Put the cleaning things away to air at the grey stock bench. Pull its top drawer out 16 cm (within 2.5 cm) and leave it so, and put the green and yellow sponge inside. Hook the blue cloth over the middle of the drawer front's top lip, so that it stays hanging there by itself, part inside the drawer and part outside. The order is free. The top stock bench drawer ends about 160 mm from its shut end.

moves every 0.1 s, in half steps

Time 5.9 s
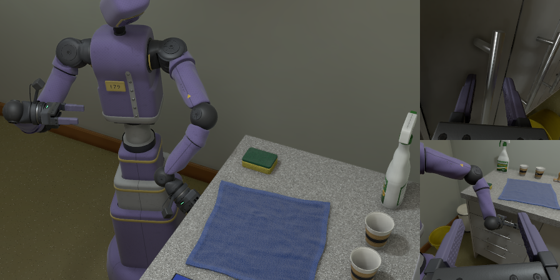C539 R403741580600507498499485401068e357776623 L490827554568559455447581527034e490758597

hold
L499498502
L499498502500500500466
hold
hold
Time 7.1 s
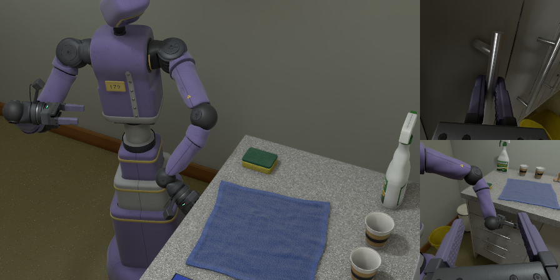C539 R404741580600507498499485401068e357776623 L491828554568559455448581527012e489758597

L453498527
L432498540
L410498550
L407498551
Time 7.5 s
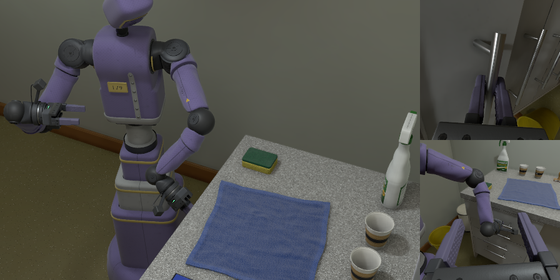C539 R402741580600507497499484401068e356776624 L477828561568558455448581526012e482762596

R500498504 L428498540
R512498497 L440500532
L439500534501502503500e452508494
L436500535e447502492
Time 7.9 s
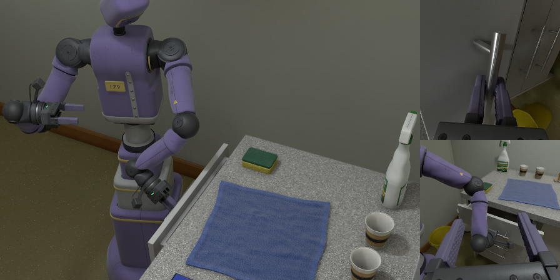C539 R404741580600507498499485401068e357776623 L465828567568558455448582526012e474764595

L439500534e451504498
L447500531
L461500524
L477500516501502503518
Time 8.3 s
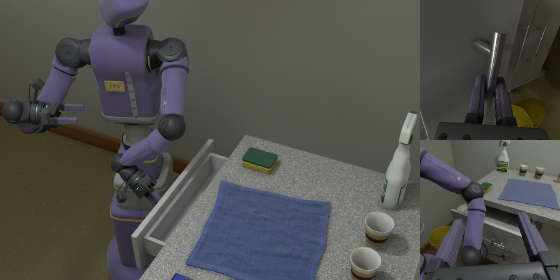C539 R403741580600507498499485401068e357776623 L453828573568558455448581526012e465765596

L491500509e488496497
L498498504
hold
hold
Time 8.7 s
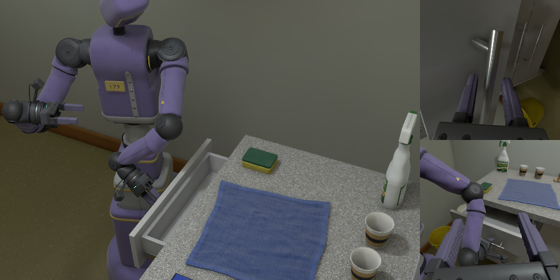C539 R403741580600507498499485401068e357776623 L452827574567559455448581527030e464765595

hold
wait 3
L504500502
hold
hold
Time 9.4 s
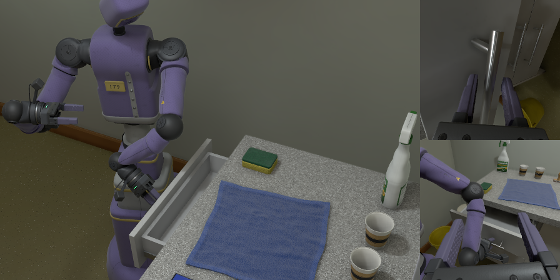C539 R403741580600507498499485401068e357776623 L452828574567559455448581527030e464765595

hold
L483486503
L465474504e470486493
L453462503499500502500e461474489
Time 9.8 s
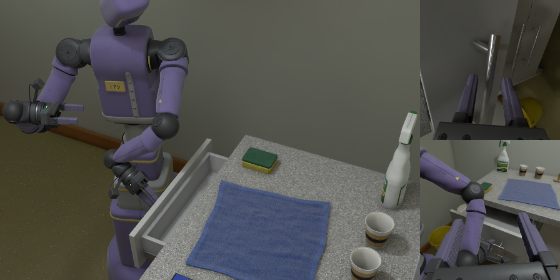C539 R403741580600507498499485401068e357776623 L447824574567559455447581527030e461763595

L450450500498502505500e468468488
L478446490493506516500e505450478
L516444483489510526500e548436471
L541442481484506530500
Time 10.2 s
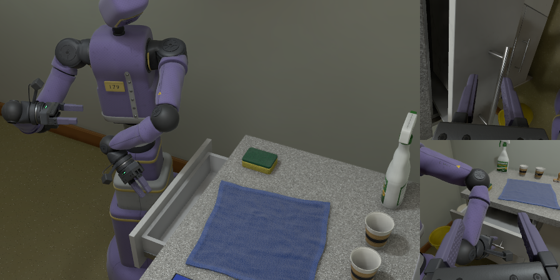C539 R403741580600507498499485401068e357776623 L444812571555565448438574525030e462753590

L554442482482500531538
L563442486480494530500
L569446493479488528500
L572452499479480523500
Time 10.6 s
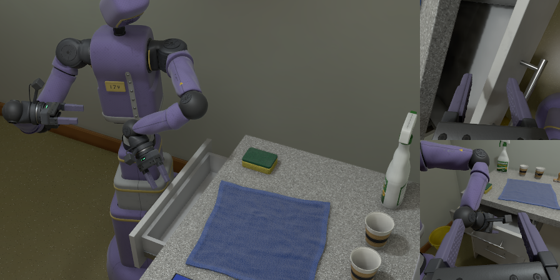C539 R403741580600507498499485401068e357776623 L458800569544567440421560510051e483742590

L577458504480474520500
L578464506482472516500
L575468509483470514500
L573472513484466511500
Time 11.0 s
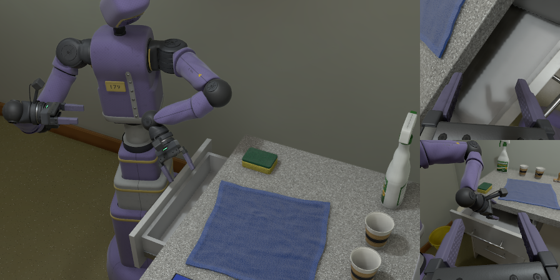C539 R403741580600507498499485401068e357776623 L474792570548565441414549485068e500738598

L571476516485466509500e547490538
L571480518487466510500e545490542
L571480518487466510500e541492545
L568480519487466510500
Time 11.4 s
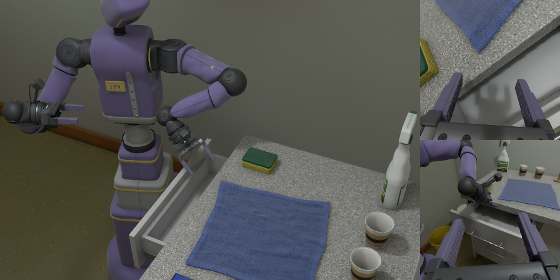C539 R403741580600507498499485401068e357776623 L490788573557564449418540458068e512735608

L568478519487466510500
L567478521486466511500
L565480522486466511500
L566480523486466511500
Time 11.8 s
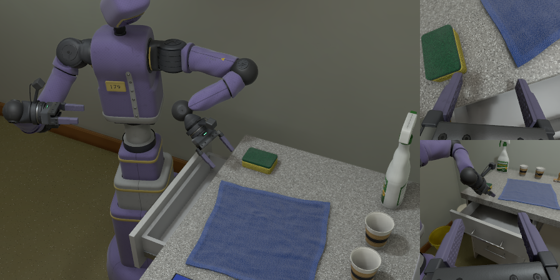C539 R404741580600507498499485401068e357776622 L505784578563565458429527435068e521735622

L566480523487468514500
L566478525486470516500
L566478525485470515500
L561478525485472515500
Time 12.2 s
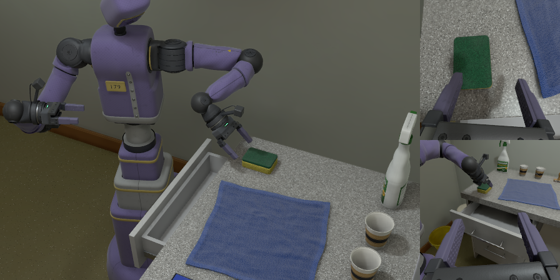C539 R404741580600507498499485401068e357776622 L520779583564569466444511418068e525738640

L555480524486476516500
L541484521488482512500
L527490514492488508500
L511494509497494503500
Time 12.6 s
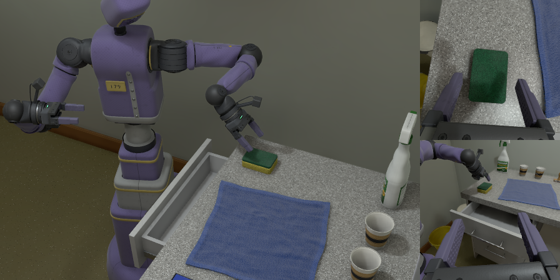C539 R404741580600507498499485401068e357776622 L529777586561572468454500411068e526740651

hold
hold
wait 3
L497498503
L495498502
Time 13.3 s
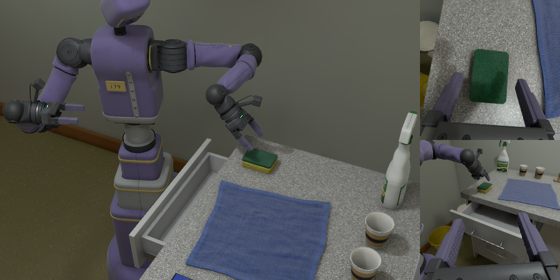C539 R404741580600507498499485401068e357776622 L528777586562572468454500411068e526740651

hold
hold
hold
L504516500
L509536495
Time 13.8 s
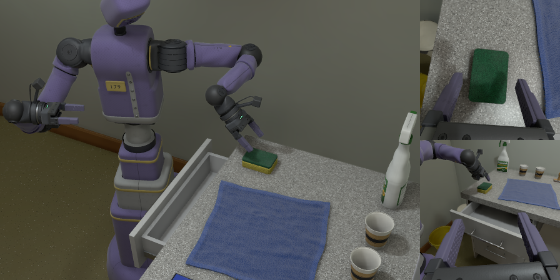C539 R404741580600507498499485401068e357776622 L529778586562572468454500411068e526740651

L510544493
L509542495
L508538497
L508532497
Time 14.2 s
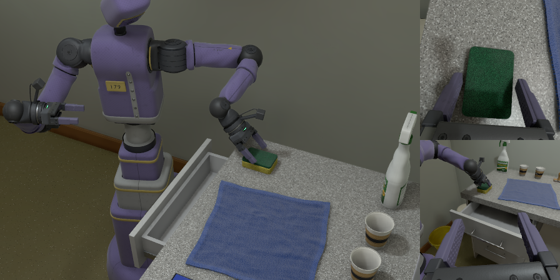C539 R404741580600507498499485401068e357776622 L531788584562572468454500411068e526739648

L507528499
L504524500
L502512501
L499502502
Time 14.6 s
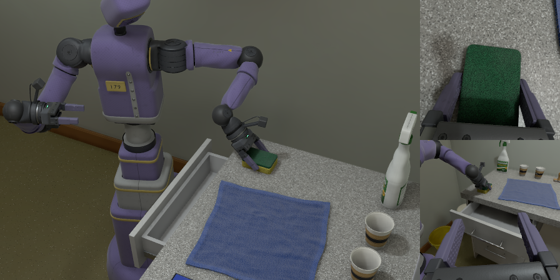C539 R404741580600507498499485401068e357776622 L533793583562572468454500411068e526739646

hold
L499498502500500500481
hold
hold
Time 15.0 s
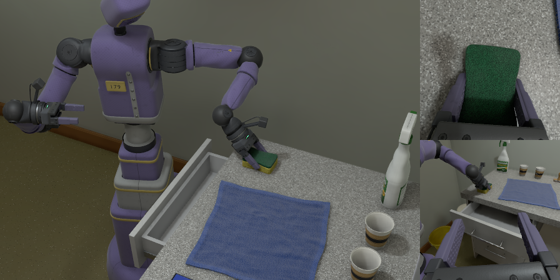C539 R404741580600507498499485401068e357776622 L533793583562572468454500411051e526739646

hold
L498498504500500500497
hold
hold
hold
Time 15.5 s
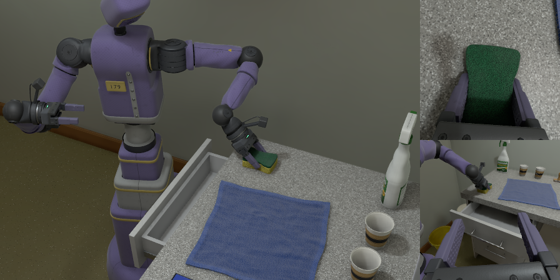C539 R404741580600507498499485401068e357776622 L533793583562572468454500411049e526739646

L490484489500504500500
L483470475500510500500
L471460461500516500500
L462454452500524500500
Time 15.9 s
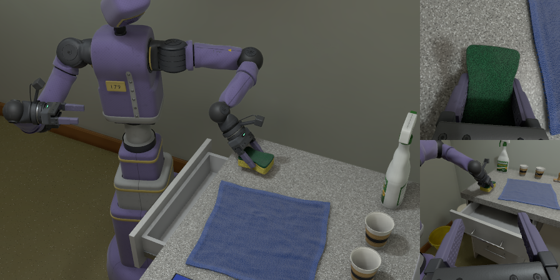C539 R404741580600507498499485401068e357776622 L528787576558572463446500416049e526738643

L454462456498530499500
L448476464498534499500
L445488471500536500500
L445496476500536500500
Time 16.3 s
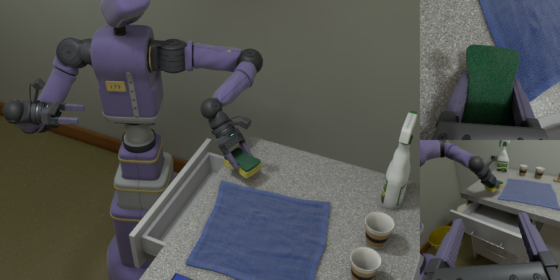C539 R404741580600507498499485401068e357776622 L516782567545572448424501435049e525737638

L444498477499536502500
L442500478499536502500
L442500478500536500500
L442500478500536500500
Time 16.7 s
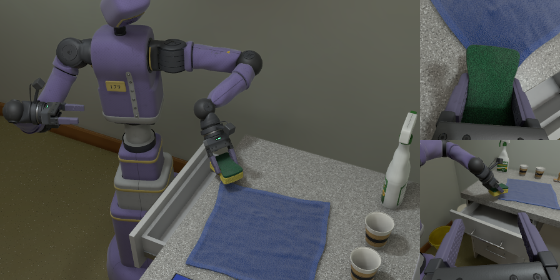C539 R404741580600507498499485401068e357776622 L505783563531572438411501455049e525737635

L444500479500538500500
L443502481498538499500
L445502482499536502500
L445502480499536502500
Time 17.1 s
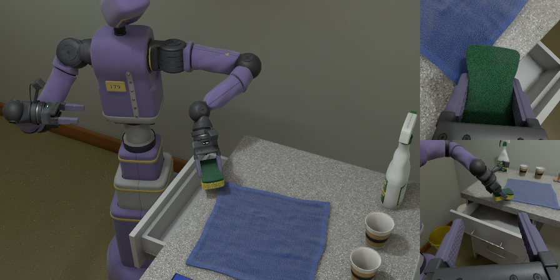C539 R404741580600507498499485401068e357776622 L492784558512572432402500482049e524736631

L445502480500536500500
L445502480500536500500e490492467
L445504480500536500500e490488467
L448504479500538500500e487490466
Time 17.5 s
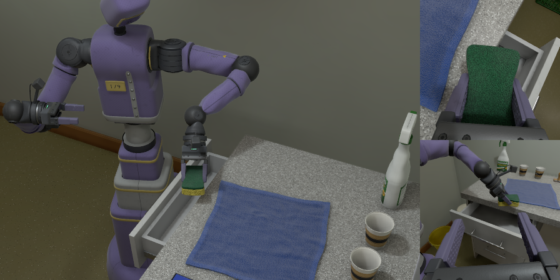C539 R404741580600507498499485401068e357775623 L480785552493572431401501510049e522735625

L450506480499536502500
L451506478499536502500
L454508480498534499500
L459510479500532500500
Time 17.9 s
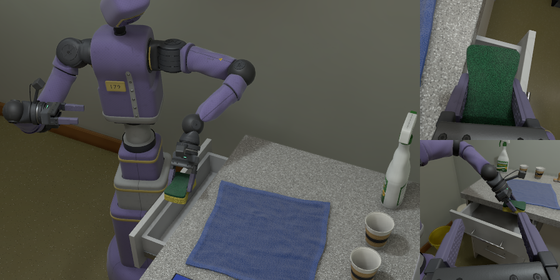C539 R404741580600507498499485401068e357775623 L470787547475572435407500536049e518734618

L470508484500524500500
L483504490500516500500
L492502499500508500500
hold
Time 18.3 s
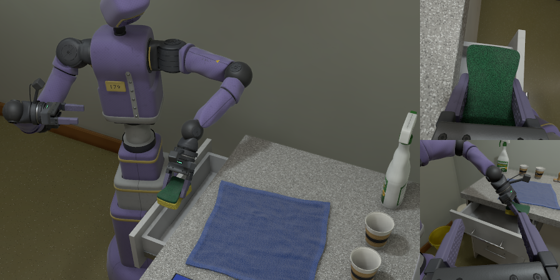C539 R404741580600507498499485401068e357776623 L467788545468572439411500546049e516733614

hold
hold
L496520498
L494544493
L494564489
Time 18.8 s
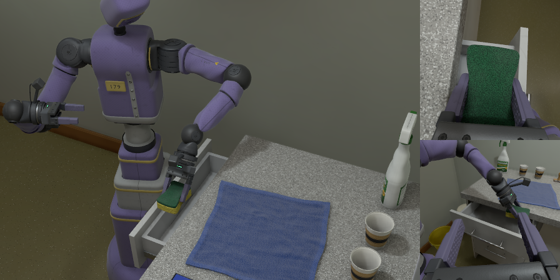C539 R404741580600507498499485401068e357775623 L466793544469572439411500546049e515735612

L493576486
L491584485
L492586488e463550470
L492584488
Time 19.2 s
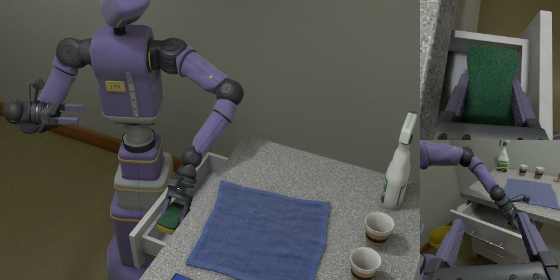C539 R404741580600507498499485401068e357775623 L465812540468572439411500546049e508745606

L492576488
L495562496
L497548501e476548500
L499538502e481540504
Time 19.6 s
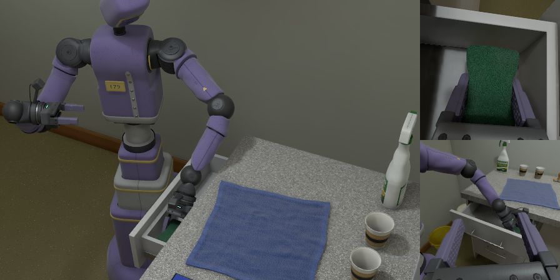C539 R403741580600507498499485401068e357775623 L464826538468572439411500546049e502756604

L501530503500500500519
L500516504
hold
hold
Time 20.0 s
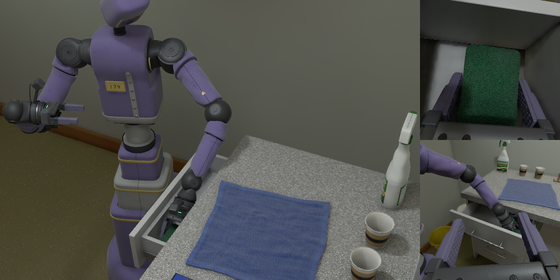C539 R403741580600507498499485401068e357776623 L464831537468573439411500546068e500760605

hold
hold
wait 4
L499480506
L498462505
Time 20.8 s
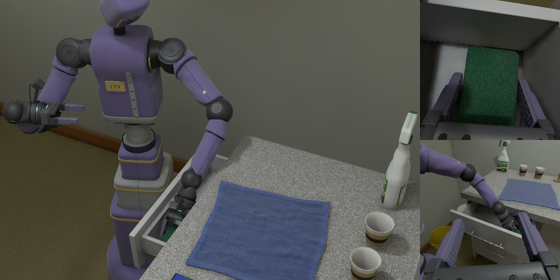C539 R403741580600507498499485401068e357776623 L464828538468572439411500546068e501759605

L496446505
L494432504
L494418504
L494408504
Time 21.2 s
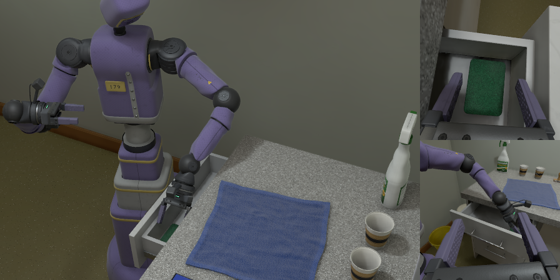C539 R403741580600507498499485401068e357776623 L463812538469573439411500546068e507750606

L492402503
L493402501
L498402499497500501500
L509404495e513456510
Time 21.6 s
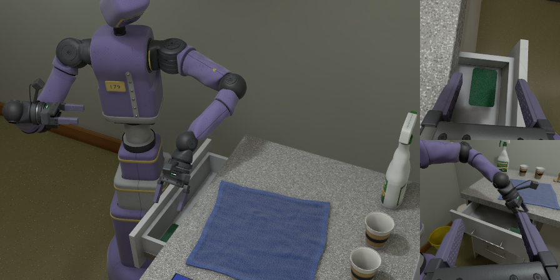C539 R403741580600507498499485401068e357776623 L463790537468572438411500546068e511740608

L534420487497498503500
L561440481494496504500
L580468477492496503500
L590490474492496503500
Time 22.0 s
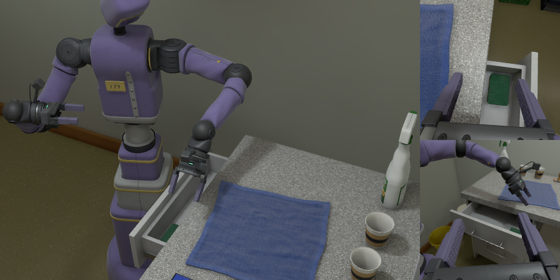C539 R404741580600507498499485401068e357775623 L478780533468569434410500544068e516735613

L593502473492494503500
L592502475490494502500
L587502477490494502500
L577502479492496503500
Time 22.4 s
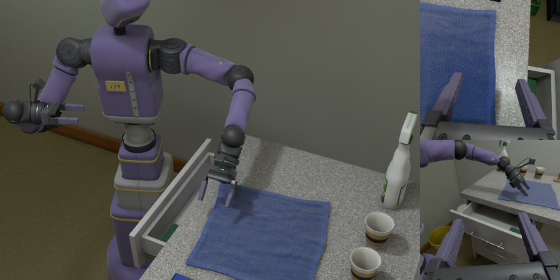C539 R404741580600507498499485401068e357775623 L498781526469563429408500540068e517737616

L557502486495498502500
L535502491496498500500
L514500498
L501498503
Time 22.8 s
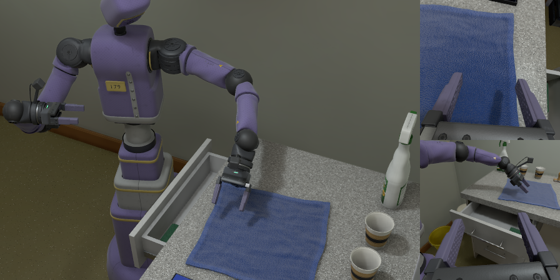C539 R404741580600507498499485401068e357775623 L505781524469561427408500539068e516740614

L498498504
hold
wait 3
L496496505
L494496504
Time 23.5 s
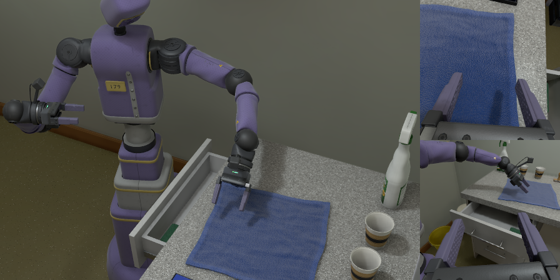C539 R404741580600507498499485401068e357775623 L505781524470561427408500539068e516740614

hold
hold
hold
L496512498
L494530493
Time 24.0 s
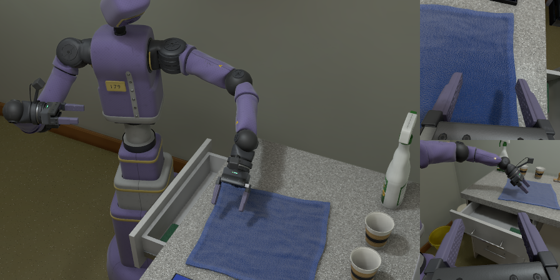C539 R404741580600507498499485401068e357775623 L505782524470561427408500539068e516740614

L491540490
L491544490
L492536492
L494524499
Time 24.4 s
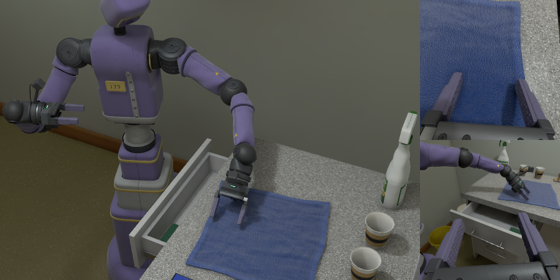C539 R404741580600507498499485401068e357775623 L504792521469561427408500539068e511746609

L497518503
L498514504500500500490
hold
L498506504503500499490
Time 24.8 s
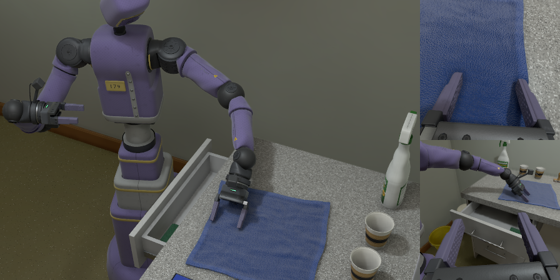C539 R403741580600507498499484401068e357775623 L503794521469561427408500539068e510748609

hold
L498506504503500499490
L498506504503500499490
L497506503503500499490
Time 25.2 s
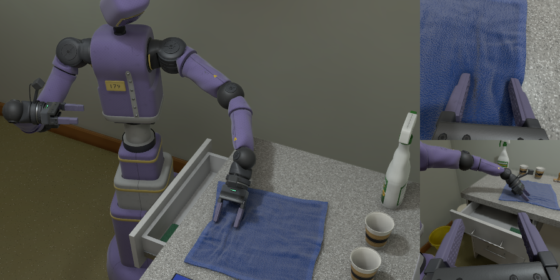C539 R403741580600507498499484401068e357775623 L503794521470561427408500539049e510748608

L498506505503500499490
L498508505503500499490
L498508504503500497490
L498508504503500497490
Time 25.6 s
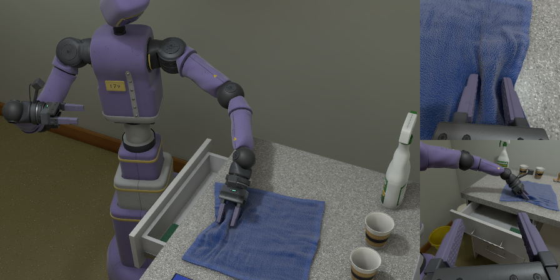C539 R403741580600507498499484401068e357775623 L503794521470562427408500538030e510748608

L498508504503500499490
L498508504503502499490
L498508504503502499490
L498508504503500499494
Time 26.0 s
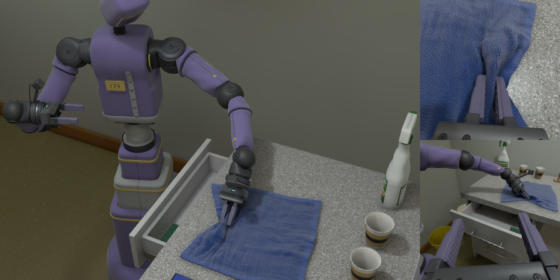C539 R403741580600507498499484401068e357775623 L503794521470562427408500539011e510748608

L498508504503500499494
hold
hold
L498492505500500500500
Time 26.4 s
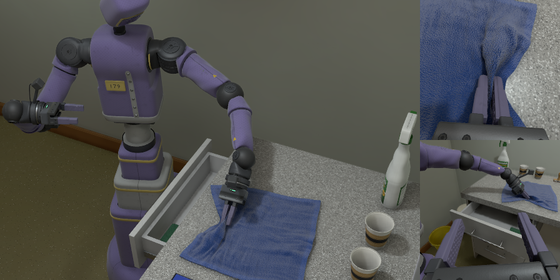C539 R403741580600507498499484401068e357775622 L503794521470562427408500538006e510748608

L497474507497502501500
L494450515494506504490
L485430528490510507500
L476420544484516511500
